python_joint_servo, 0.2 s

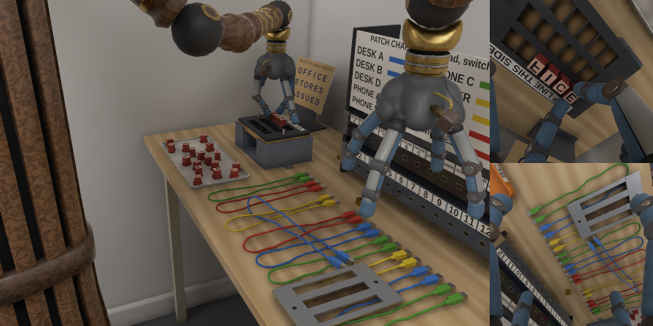R joints 100 91 -122 133 68 -66 -53, 359 -498 216, 0 0 -100, 0 100 0, 195, tips 0 -110 179, 109 0 179, 0 109 179, -109 0 179. L joints -53 49 79 81 -49 -94 -43, 708 122 113, -3 0 -100, -94 34 3, 15, tips 0 18 179, 138 0 165, 0 -17 178, -137 0 165. Torso joints 517. Camera -273 -792 550, 62 66 -42, 73 -69 0
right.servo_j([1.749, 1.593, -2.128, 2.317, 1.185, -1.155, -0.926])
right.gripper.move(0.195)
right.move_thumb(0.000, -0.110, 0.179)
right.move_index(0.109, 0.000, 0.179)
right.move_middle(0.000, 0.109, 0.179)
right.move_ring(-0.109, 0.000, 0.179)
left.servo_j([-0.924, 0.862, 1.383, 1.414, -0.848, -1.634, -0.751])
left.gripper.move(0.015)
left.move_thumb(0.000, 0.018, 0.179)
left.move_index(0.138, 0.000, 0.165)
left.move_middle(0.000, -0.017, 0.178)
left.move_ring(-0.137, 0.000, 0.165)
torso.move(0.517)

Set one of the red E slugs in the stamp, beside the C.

left.gripper.move(0.013)
left.move_thumb(0.000, 0.017, 0.179)
left.move_index(0.139, 0.000, 0.164)
left.move_middle(0.000, -0.016, 0.178)
left.move_ring(-0.136, 0.000, 0.165)
